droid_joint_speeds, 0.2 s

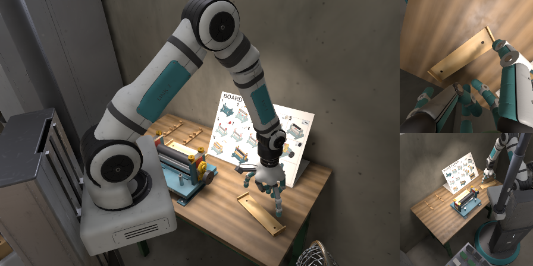R joints -10 43 115 0 21 -5, 507 84 85, 0 0 -100, 97 26 0, 27, tips 0 28 100, 81 -27 147, 11 15 147, -11 15 146, -82 -26 146. Torso joints 802. Base. Camera 139 -543 841, 19 81 -56, 95 -29 -9

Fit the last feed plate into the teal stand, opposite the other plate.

[0.02, 0.17, -0.07, 0.00, -0.11, -0.02, 0.83, 0.000, 0.000, 0.000, 0.000, 0.000, 0.000, 0.000, 0.000, 0.000, 0.000, 0.000, 0.000, 0.000, 0.000, 0.000, 0.000, 0.000, 0.000, 0.00]
